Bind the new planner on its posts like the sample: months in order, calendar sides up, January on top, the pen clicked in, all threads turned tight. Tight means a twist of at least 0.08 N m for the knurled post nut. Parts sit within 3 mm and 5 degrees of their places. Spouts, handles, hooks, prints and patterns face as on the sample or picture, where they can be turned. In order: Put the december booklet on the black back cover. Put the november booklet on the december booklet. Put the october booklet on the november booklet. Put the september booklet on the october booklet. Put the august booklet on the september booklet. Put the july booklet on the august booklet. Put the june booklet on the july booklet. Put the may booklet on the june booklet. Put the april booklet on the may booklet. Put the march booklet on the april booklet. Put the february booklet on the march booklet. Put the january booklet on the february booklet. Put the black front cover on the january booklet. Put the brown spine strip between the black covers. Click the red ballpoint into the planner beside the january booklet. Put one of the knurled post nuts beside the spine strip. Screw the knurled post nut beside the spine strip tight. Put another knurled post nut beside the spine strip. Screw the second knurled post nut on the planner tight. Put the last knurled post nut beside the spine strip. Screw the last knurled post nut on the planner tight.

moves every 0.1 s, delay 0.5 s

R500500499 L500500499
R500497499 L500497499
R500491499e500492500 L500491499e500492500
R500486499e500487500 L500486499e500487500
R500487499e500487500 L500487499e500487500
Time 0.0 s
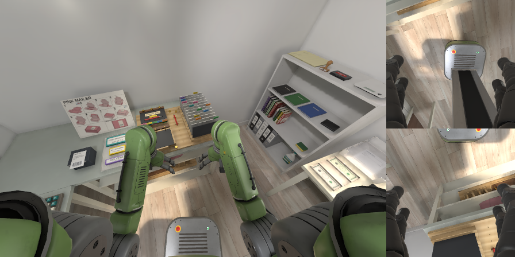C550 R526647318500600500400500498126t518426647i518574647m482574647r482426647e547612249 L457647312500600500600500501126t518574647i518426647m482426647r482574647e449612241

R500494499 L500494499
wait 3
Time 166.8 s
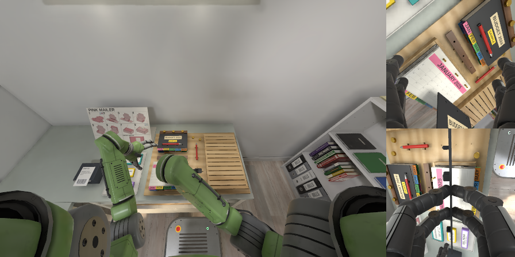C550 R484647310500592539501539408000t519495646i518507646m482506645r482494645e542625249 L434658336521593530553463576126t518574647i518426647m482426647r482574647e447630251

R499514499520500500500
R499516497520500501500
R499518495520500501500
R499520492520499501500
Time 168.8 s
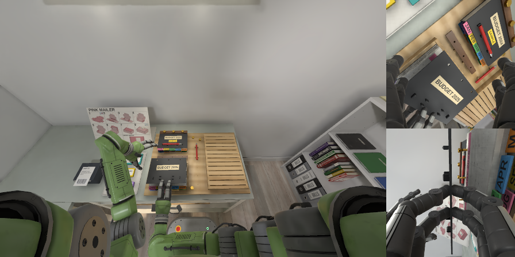C550 R463680306498505600501600495000t519495645i518507646m482506645r482494645e533642245 L435658336521593530553463576126t518574647i518426647m482426647r482574647e447630251

hold
R501499499499500500500
R502499499497500500500
R502500500495501499500t500530479m500458465r500540468
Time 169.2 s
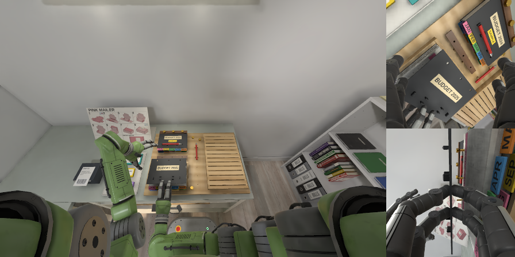C550 R463680306498505600501600495000t519495645i518507646m482506645r482494645e532642245 L434658336521593530553463576126t518574647i518426647m482426647r482574647e447630251

R501500500493501499500
R501500501492500499500
R501500501492500500500
R501500501494500500500
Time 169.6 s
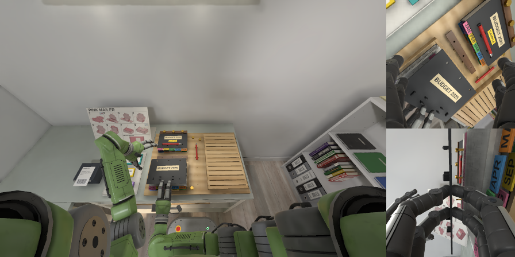C550 R463680306498507600501600493000t519495645i518507646m482506645r482494645e533642245 L434658336521593530553463576126t518574647i518426647m482426647r482574647e447630251

R500499500496500500500
hold
R501499499
hold
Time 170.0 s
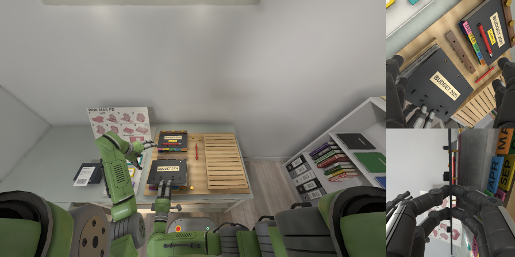C550 R463681306499519598502598481000t519495646i518507646m482506645r482494645e535642245 L434658336521593530553463576126t518574647i518426647m482426647r482574647e447630251

hold
hold
hold
R501499499
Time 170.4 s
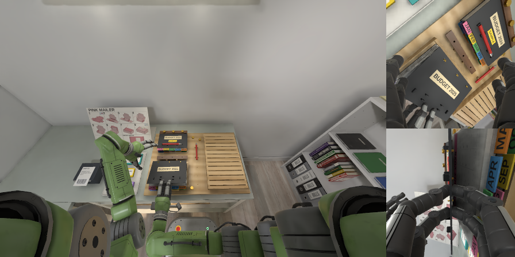C550 R463681306499522597503597478000t519495646i518507646m482506645r482494645e536642245 L434658336521593530553463576126t518574647i518426647m482426647r482574647e447630251

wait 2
R501499499500500501500t500517491i500474485m500475486r500523487
R501500499t500499500i500499500m500499500r500501500
R501500498499500501500i500501500m500501500r500499500
R501500497499500501500t500499500i500501500m500501500r500499500
R501501494498500501500t500499499i500501499m500501499r500499499
R501504490497500501500t500498499i500502499m500501499r500498499
R501504487496500500500m500501499
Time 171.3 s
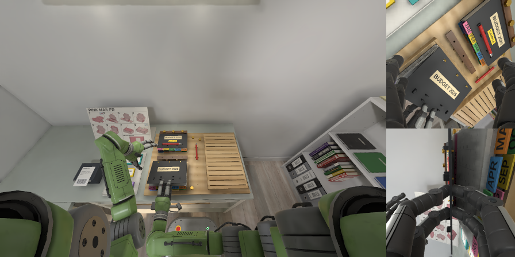C550 R463681306499523597502597478000t519494646i518507646m482507646r482494645e536642245 L434658336521593530553463576126t518574647i518426647m482426647r482574647e447630251

R502504486495500500500r500499500
R504503483494500500500
R507501481494500500500t500499500
R517493486495500500500t500498501i500501501m500501501r500499501
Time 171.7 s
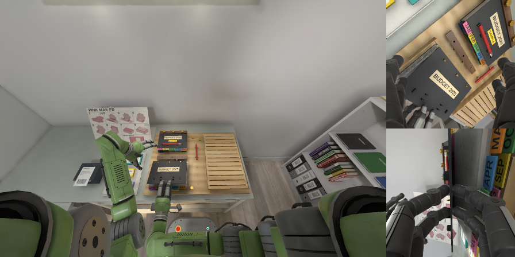C550 R463682304499526597500597474002t519491646i518510646m482510646r482491645e537642245 L434658336521593530553463576126t518574647i518426647m482426647r482574647e447630251

R529485495495500500500t500495501i500504501m500505501r500495501
R536476507493500500500t500492501i500507501m500508501r500492501
R538471518489501500500
R531471528485501500500i500505500r500495500
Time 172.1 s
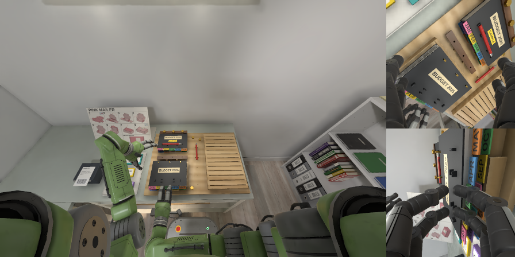C550 R464683297499533594501594467005t519490645i518511646m482510645r482490645e539642245 L434658336521593530553463576126t518574647i518426647m482426647r482574647e447630251

R520473535483501499500
R513475539482501499500m500501500
R509478539481500500500
R504483538481500500500
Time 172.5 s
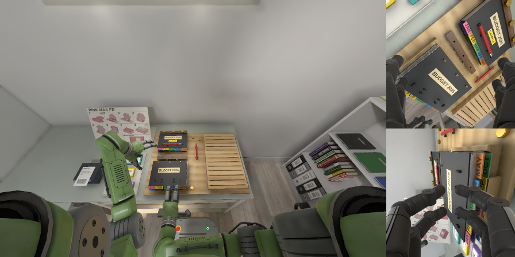C550 R477675299498544590501590456017t519483646i518516647m482516646r482484646e555640246 L434658336521593530553463576126t518574647i518426647m482426647r482574647e447630251

R500488538481500500500
R495494536481500499500
R490499535481500499500
R484505534481500499500
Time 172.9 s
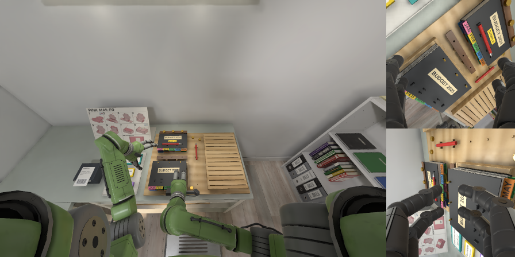C550 R484665315499567574501574433021t519482647i518519647m482518646r482482646e556637243 L434658336521593530553463576126t518574647i518426647m482426647r482574647e447630251

R480508533481500500500
R479510532481500500500
R478511532480500500500
R478512532481500500500
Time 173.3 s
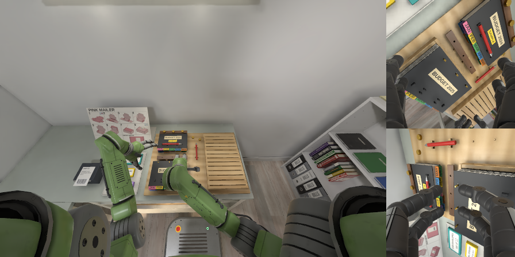C550 R482663330499585553502553415021t519482647i518519647m482518646r482482646e540634252 L434658336521593530553463576126t518574647i518426647m482426647r482574647e447630251

R479513531482500500500
R482517526484500501500
R486521520487500501500
R493528511493500500500
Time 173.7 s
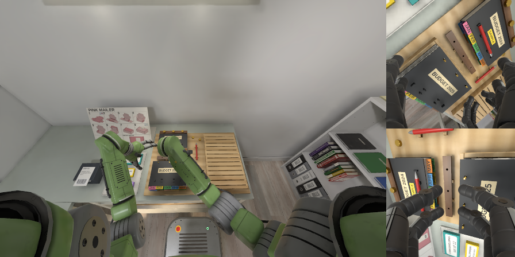C550 R473668343500597526502526403021t519482647i518519647m482518646r482482646e524627272 L434658336521593530553463576126t518574647i518426647m482426647r482574647e447630251

R498531503
R501529498
R501522497501500501500
R501513498
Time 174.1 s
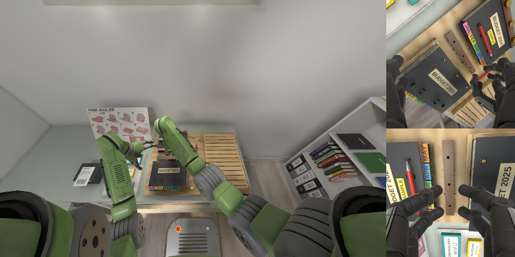C550 R465675354500600502502502400021t519482647i518519647m482518646r482482646e513615291 L434658336521593530553463576126t518574647i518426647m482426647r482574647e447630250

hold
hold
hold
R501508499
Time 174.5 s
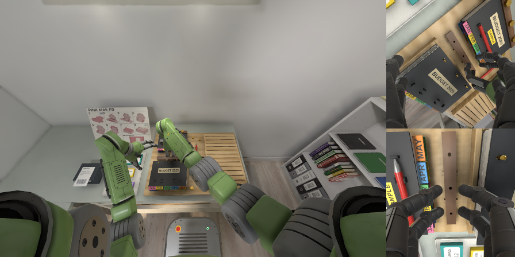C550 R465687355501600499502499400021t519482647i518519647m482518646r482482646e511615294 L434658336521593530553463576126t518574647i518426647m482426647r482574647e447630250

R502517499
R502522500
R502520501501501501500
R502517500
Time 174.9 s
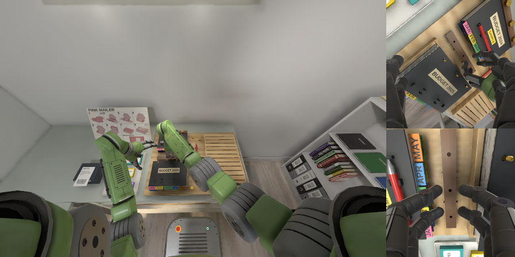C550 R464688355500600500502500400021t519482647i518519647m482518646r482482646e511615294 L434658336521593530553463576126t518574647i518426647m482426647r482574647e447630250

R502513499
R501509499
R501507499
R501505498r500497501
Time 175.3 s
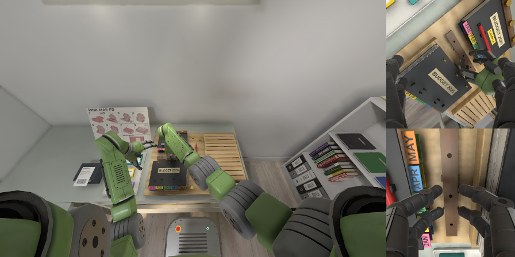C550 R465696355500600500501500400021t519482647i518519647m482518646r482482646e510615295 L434658336521593530553463576126t518574647i518426647m482426647r482574647e447630250

hold
hold
Rt500503500
Rt500505500r500499500
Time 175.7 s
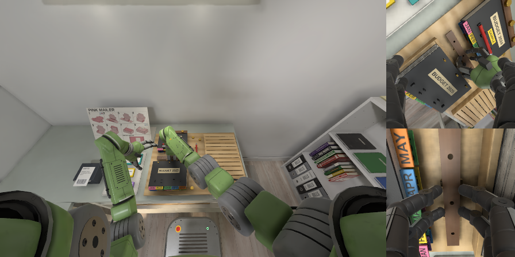C550 R465701355500600500501500400021t519482647i518519647m482518646r482483646e510615296 L434658336521593530553463576126t518574647i518426647m482426647r482574647e447630251

Rt500501500i500499500m500499500r500501500
Rt500504498i500491497m500491497r500508497
Rt500504498i500490497m500490497
Rt500506498i500490497r500508498
R502501499
Rt500504499i500493498m500493498r500508498
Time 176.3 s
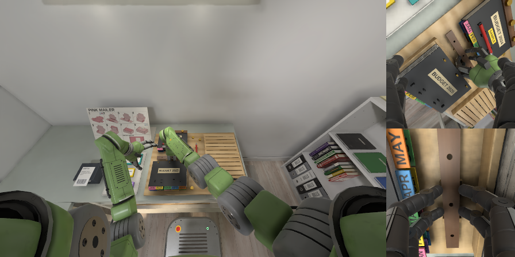C550 R465701355500600501501501400020t519483647i518519647m482519647r482482646e509615296 L434658336521593530553463576126t518574647i518426647m482426647r482574647e447630251

Rt500503499i500492497m500491497r500509497
Rt500504498i500490496m500490496r500510496
Rt500505498i500489496m500488496r500511496
Ri500488495m500487495r500513495
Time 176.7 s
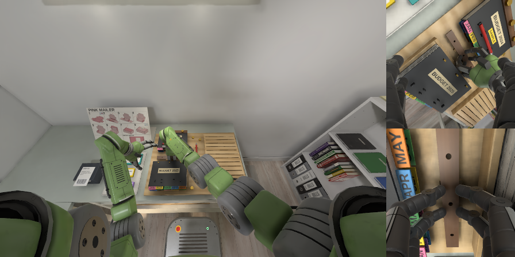C550 R465701356499600501501501400011t519488645i518515645m482515645r482486645e509615297 L434658336521593530553463576126t518574647i518426647m482426647r482574647e447630251

Rt500506497i500486494m500486494r500514494
Rt500507497i500485494m500485494r500515494
Rt500508496i500484493m500483493r500517493
Rt500509496i500483493
hold
R502497499
R502491498
R501484499
R501478497
R501467497
R501459495
R501457491
